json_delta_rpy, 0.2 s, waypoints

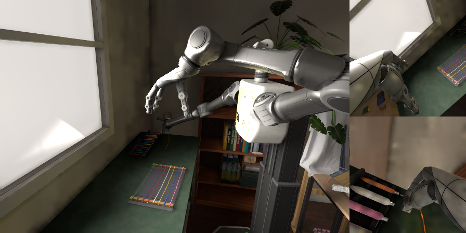R 599 -763 20, 25 -4 -97, -18 -98 -1, 0, tips 18 43 123, 19 58 123, 7 48 69, -11 46 63. L 482 379 548, 0 0 -100, -94 34 0, 104, tips 9 10 133, 25 -112 135, 6 -113 135, -11 -113 131. Base. Camera 451 1007 718, 2 -96 -29, -100 -3 2

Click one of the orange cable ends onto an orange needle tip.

{"right": {"position": {"x": 1.7, "y": -1.0, "z": -0.9}, "grip": 0.01, "thumb": {"thumb_x": 0.0, "thumb_y": 5.6, "thumb_z": -2.4}, "index": {"index_x": 1.3, "index_y": -4.7, "index_z": -2.4}, "middle": {"middle_x": 0.0, "middle_y": 0.1, "middle_z": 0.3}, "ring": {"ring_x": 0.0, "ring_y": 0.0, "ring_z": 0.1}}, "left": {"position": {"x": 0.1, "y": 0.0, "z": 0.0}}, "base": {"forward": 0.1, "left": -0.1, "turn_left": 0.0}}
